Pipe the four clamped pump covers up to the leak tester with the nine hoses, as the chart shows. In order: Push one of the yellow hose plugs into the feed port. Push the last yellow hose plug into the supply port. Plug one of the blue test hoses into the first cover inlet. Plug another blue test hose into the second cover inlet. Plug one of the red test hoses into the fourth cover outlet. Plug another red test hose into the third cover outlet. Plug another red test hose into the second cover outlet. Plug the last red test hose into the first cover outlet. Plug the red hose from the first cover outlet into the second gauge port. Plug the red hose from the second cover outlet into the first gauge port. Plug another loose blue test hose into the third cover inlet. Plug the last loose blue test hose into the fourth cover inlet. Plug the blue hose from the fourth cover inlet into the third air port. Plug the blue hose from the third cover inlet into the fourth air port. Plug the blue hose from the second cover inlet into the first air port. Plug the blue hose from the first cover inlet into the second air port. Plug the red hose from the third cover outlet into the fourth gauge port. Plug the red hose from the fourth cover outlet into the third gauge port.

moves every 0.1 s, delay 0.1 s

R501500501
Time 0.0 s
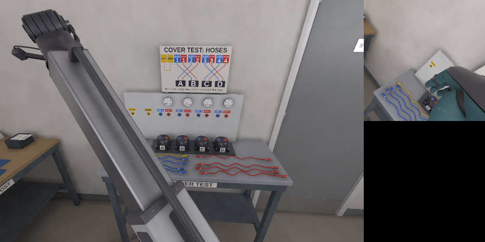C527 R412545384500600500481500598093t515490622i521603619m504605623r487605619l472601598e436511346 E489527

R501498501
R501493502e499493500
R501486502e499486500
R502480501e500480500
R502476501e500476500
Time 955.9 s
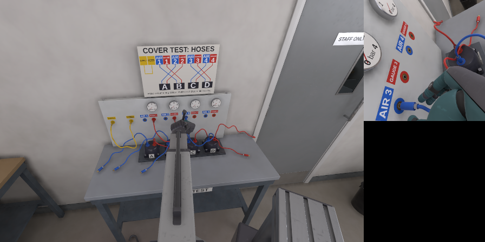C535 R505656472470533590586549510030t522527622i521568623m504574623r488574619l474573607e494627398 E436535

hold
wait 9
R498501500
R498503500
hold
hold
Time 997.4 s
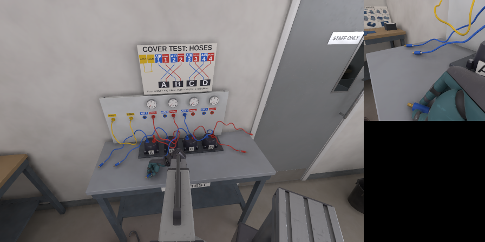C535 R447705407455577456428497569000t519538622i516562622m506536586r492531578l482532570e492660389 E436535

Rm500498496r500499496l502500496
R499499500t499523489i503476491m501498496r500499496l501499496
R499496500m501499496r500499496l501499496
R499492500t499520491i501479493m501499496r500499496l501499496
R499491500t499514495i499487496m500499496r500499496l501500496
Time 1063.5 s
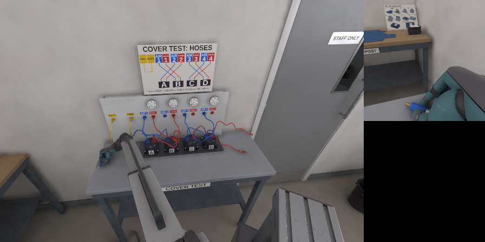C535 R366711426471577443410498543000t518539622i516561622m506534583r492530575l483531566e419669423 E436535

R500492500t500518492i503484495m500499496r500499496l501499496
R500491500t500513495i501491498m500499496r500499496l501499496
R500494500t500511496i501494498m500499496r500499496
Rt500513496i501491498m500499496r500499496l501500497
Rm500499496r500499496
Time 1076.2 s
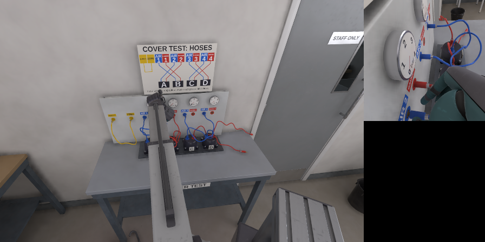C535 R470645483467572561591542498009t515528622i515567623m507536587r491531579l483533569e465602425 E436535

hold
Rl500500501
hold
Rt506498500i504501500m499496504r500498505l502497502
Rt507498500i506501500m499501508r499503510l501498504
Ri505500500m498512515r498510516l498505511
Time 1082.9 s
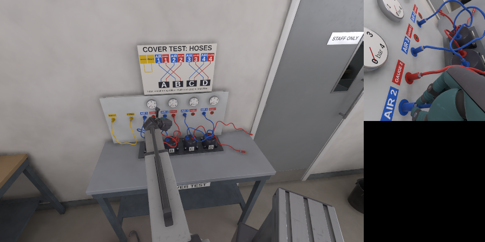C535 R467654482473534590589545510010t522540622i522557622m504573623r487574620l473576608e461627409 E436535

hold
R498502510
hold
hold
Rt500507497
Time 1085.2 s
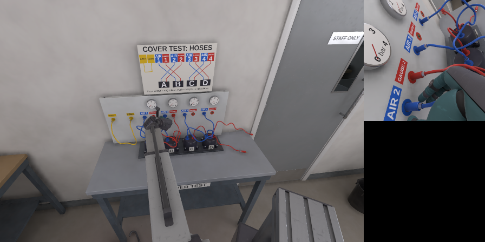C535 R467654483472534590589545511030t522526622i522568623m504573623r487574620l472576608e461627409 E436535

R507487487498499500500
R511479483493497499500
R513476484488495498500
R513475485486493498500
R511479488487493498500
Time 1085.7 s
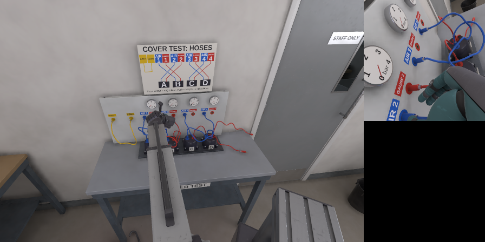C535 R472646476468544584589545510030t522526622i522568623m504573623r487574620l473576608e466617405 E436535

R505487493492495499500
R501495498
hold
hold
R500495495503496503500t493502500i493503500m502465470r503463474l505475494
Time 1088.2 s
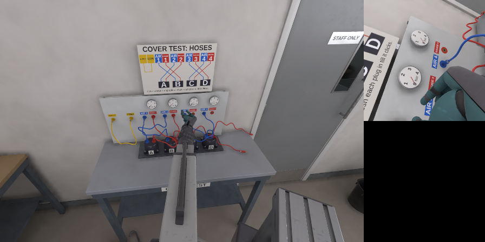C535 R503631469454478586579534551008t515528622i515567623m506536587r491531578l481532571e500632387 E436535

hold
hold
hold
R513494488509510501500
R528490475517520501500
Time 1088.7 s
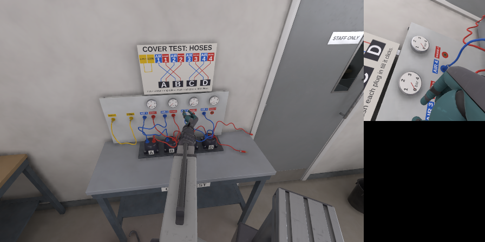C535 R505631469457475586581531550008t515528622i515567623m506536587r491531578l481532571e501634387 E436535

R533495465515527502500
R529504463509528503500
R523521463502526503500
R518536466496523503500
R515545472491524504500
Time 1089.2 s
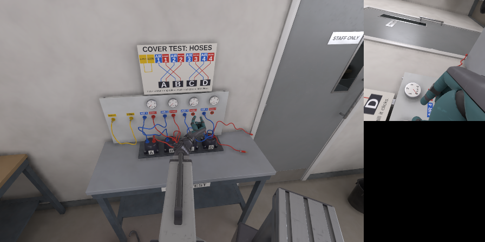C535 R522634451498459591595528514008t515528622i515567623m506536587r491531578l481532571e496643379 E436535

R513545479489525504500
R515533476488527506500
R518520469487528507500
R520511465485528509500
R520509466484528511500
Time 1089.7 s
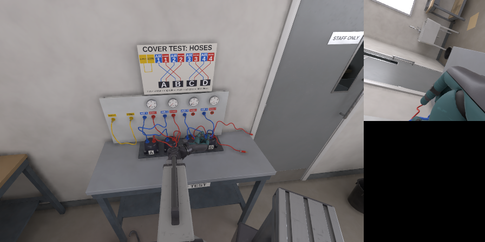C535 R533652436543481588587534465008t515529622i515567623m506536587r491531578l481532571e488649378 E436535

R520509474484526513500
R519511483484524515500
R519511489483523516500
R518511493482522518500
R518511495482520519500
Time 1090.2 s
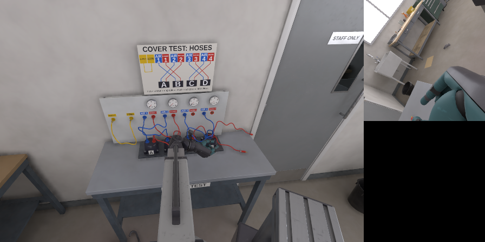C535 R544659424576520561553534423008t515529622i515567623m506536587r491531578l481532571e490640388 E436535

R518510495482518521500
R519509495483517522500
R519509496484516523500
R517509497485513522500
R516508497487511521500
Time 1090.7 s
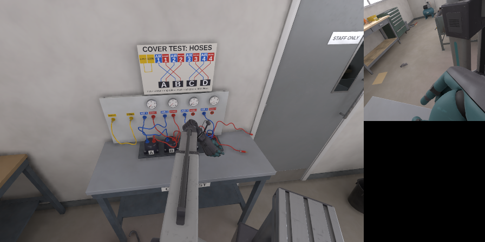C535 R554666419573564524515520403008t515529622i515567623m506536587r491531578l481532571e506631408 E436535

R512506497490508517500
R508504498493505512500
R503502498496503506500
R501500499
hold
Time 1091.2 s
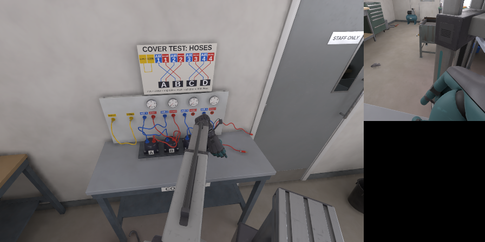C535 R559670418558581507501508400008t515529622i515567623m506536587r491531578l481532571e521628417 E436535

hold
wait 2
B498498500
B490494500
B480487500
B470481500
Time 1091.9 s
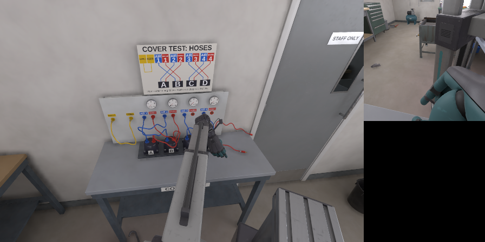C535 R560669418559581507501508400008t515529622i515567623m506536587r491531578l481532571e523628418 E436535

B463476500
B458473500
B456471500
B456471500
B459473500
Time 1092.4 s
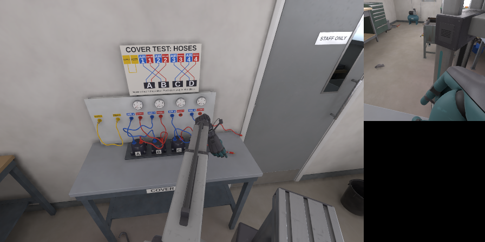C535 R564671412558581507502508400008t515529622i515567623m506536587r491531578l481532571e529629412 E436535

B464477500
B472483500
B483489500
B494494500
B505490500
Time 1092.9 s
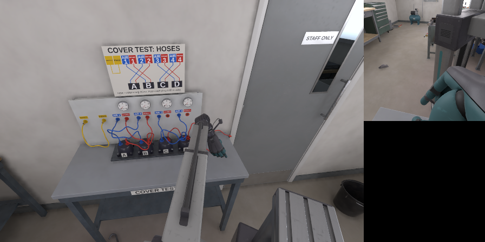C535 R564674416558581507501508400008t515529622i515567623m506536587r491531578l481532571e526632416 E436535

B515478500
B522467500
B523464500
B519471500
B511483500
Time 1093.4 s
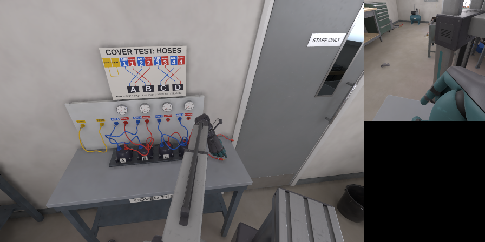C534 R563668423558581508503508400008t515529622i515567623m506536587r491531578l481532571e525626422 E436535

hold
hold
hold
hold
hold
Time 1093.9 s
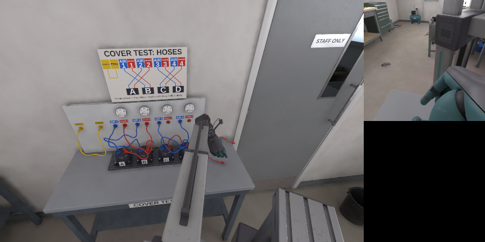C535 R556672412558581508502508400008t515529622i515567623m506536587r491531578l481532571e518630412 E436535

hold
hold
R497509504499501501500
R495520508
R494528512498502502500
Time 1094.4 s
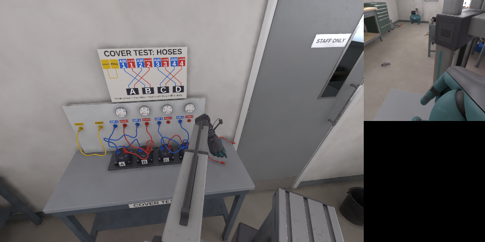C535 R556674413558581507501507400008t515529622i515567623m506536587r491531578l481532571e519632413 E436535

R493531513498502503500
R493532513498503503500
R493532512498503503500
R493528511498502502500
R494521509499501502500
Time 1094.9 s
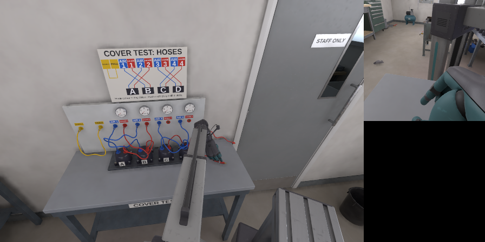C535 R553690419555584501496503400008t515529622i515567623m506536587r491531578l481532571e519646422 E436535

R496511505
R499503501
hold
hold
hold
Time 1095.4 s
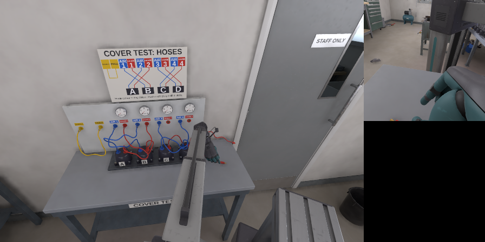C535 R552697422553585499495502400008t515529622i515567623m506536587r491531578l481532571e519651425 E436535

hold
R499498500
hold
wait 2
R502505504499501499500
R506511509498501498500
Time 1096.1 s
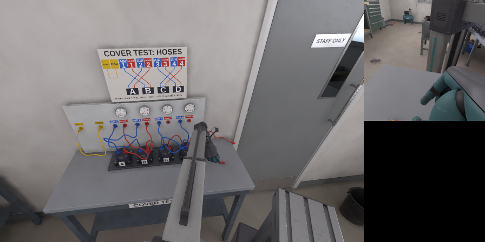C535 R552696422553585500495502400008t515529622i515567623m506536587r491531578l481532571e519650425 E436535

R509516513497501498500
R510517513497501498500
R508515508499501498500
R505513503
R503511500
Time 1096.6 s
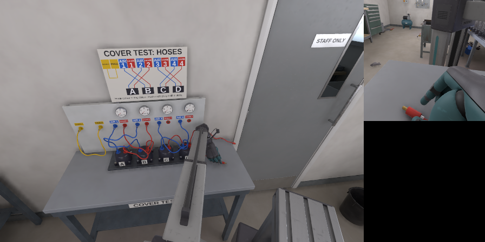C535 R556704427556583495493498400008t515529622i515567623m506536587r491531578l481532571e523659433 E436535

R502509499
R501505499500500500500
hold
R500501500
Rt497499501
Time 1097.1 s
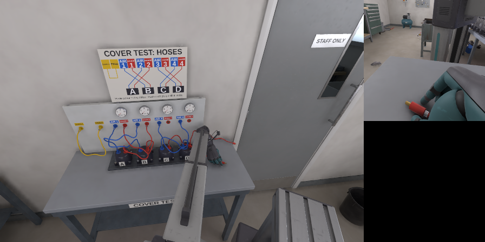C535 R558708427556583495493499400007t517529622i515567623m506536587r491531578l481532571e524662433 E436535

Rt497500501i500498500
R499501500499500499500t498503500i501495499
R499501500499500498500t498504500i501495499
Rt498504500
Rt498504500i500502500
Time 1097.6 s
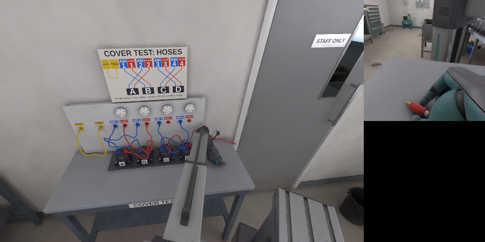C535 R558707427557582495493498400004t517531622i516563622m506536587r491531578l481532571e523663434 E436535

R499502499t498504500i499503501
Rt498504500i499504501
Rt497504500
Rt497504500i500498500
Rt497505500i501495500
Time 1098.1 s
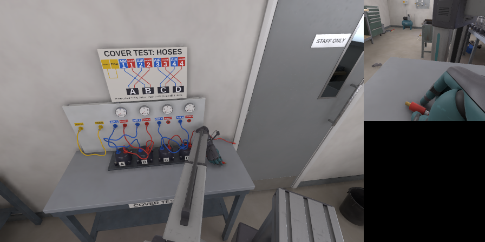C535 R558708427558582495493498400001t518535622i515566623m506536587r491531578l481532571e523663434 E436535

hold
Rt497505499i501495499
Rt498507497i501493499m500500499r500500499l501500499
Rt498515493i502486496m500498496r500499496l502499496
Rt499521490i503479494
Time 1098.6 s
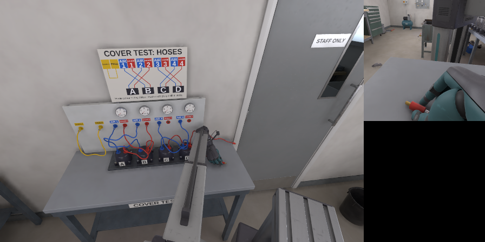C535 R558708427558582495493498400000t519537623i516562622m506536587r491531578l481532571e523663434 E436535

R499501500t499519491m500498496r500499496l502499496
R499501500m501498496r500499496l502499496
Rm501498496r500499496l501499496
Rt499519491m501499496r500499496l501499496
R499498500m500499496r500499496l501500496
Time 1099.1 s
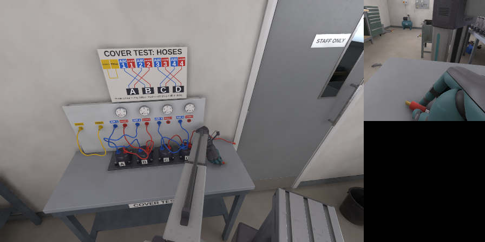C535 R558708427558582494493498400000t519539622i516561622m507533581r492530573l483530564e523663434 E436535

R499495500m500499496r500499496
R499491500t499517493i502485496m500499496r500499496l501500497
R499490500t499511496i501492498m500499496r500499496
R499493500t499509496i501494498m500499496r500500496l500500498
Rt500510496m500500496
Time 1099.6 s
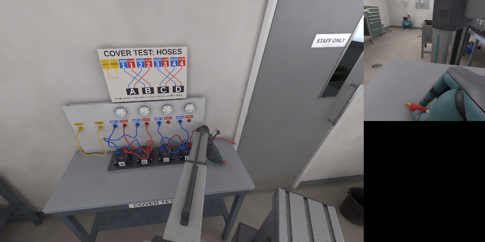C535 R558705427557582495493498400000t517538622i516560622m507532575r492528568l484530559e523661433 E436535

Rr500500497l500501499
Rm500501498r500500497
R498499499t501512496i501491498m500501498
R498497500t502518492i502484495m500501499r500501498
R499495500t503520491i503482495
R499494500t502521491i503481494
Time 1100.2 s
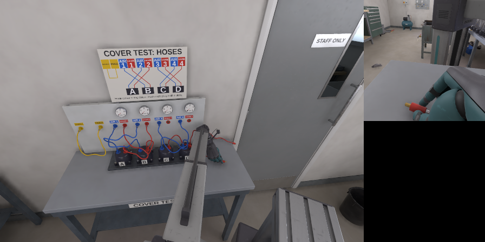C535 R558704427557582495493498400000t517538622i516561622m507533570r492528565l483531557e523660433 E436535

R499495499t502521491i503480494
R498495499t502521491m500500499
R499495500
R499496500
hold
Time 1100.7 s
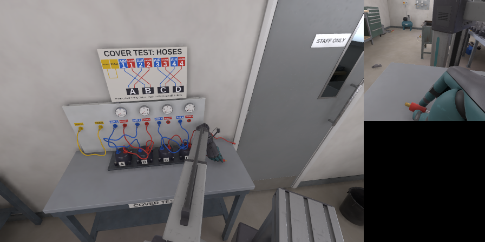C535 R558702427557582494493498400000t517538622i516560622m507533570r492529564l483531557e523658433 E436535

hold
hold
Rt503522490i503482494l501499506
hold
hold
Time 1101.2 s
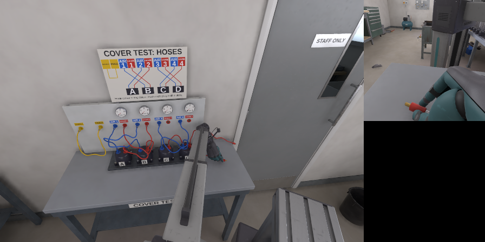C535 R558702427557582494493498400000t518538622i516560622m507533570r492529564l483531557e523658433 E436535

Rt502522490l502500506
hold
Rl502500505
hold
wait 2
R498490494502499500500
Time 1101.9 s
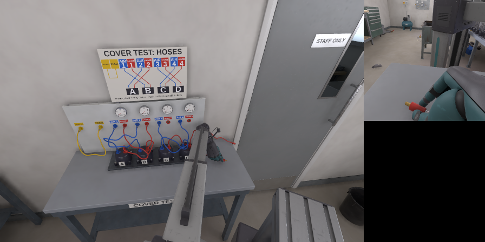C535 R558702427557582494493498400000t518538622i516560622m507533570r493529564l483529565e523658433 E436535

R497480489503497501500
R493471485505493503500
R489466485506489505500
R485462488508485507500
R482461490509481508500
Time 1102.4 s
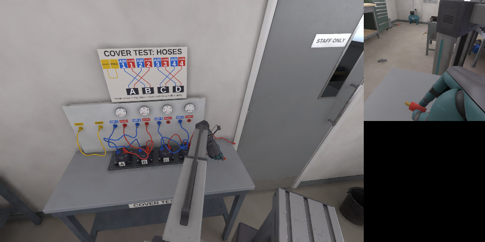C535 R555691422554584506503505400000t518538622i516560622m507533570r493529564l483529566e520645423 E436535

R481462492509479507500
R480463494509479506500
R479464499509479506500
R478466503509478505500
R478467505508478503500
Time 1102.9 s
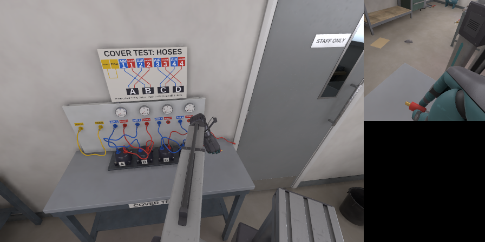C535 R545671420534587536536523410000t519538622i516560622m507533570r493529564l483529566e511623401 E436535

R478467506508478502500
R477466507508477501500
R477467507509477500500
R477469508508477499500
R476473511507477498500
